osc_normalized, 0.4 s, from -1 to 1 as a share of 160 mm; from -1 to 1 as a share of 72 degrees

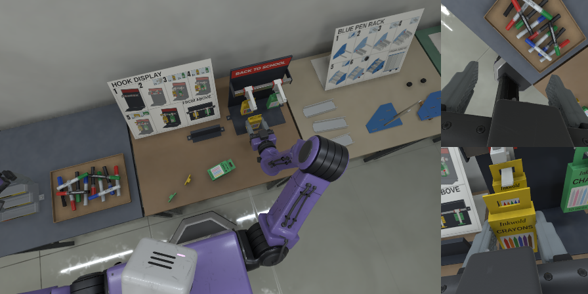R 505 -383 976, 95 -1 -31, -1 -100 0, 52. L 402 439 1181, 0 0 -100, 57 -82 0, 94. Base. Camera 154 -134 1919, 29 -8 -95, -27 -96 0

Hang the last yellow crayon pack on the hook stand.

[0.126, 0.002, 0.004, 0.001, 0.003, 0.000, 0.09, 0.000, 0.000, 0.000, 0.000, 0.000, 0.000, -1.00, 0.000, 0.000, 0.000]
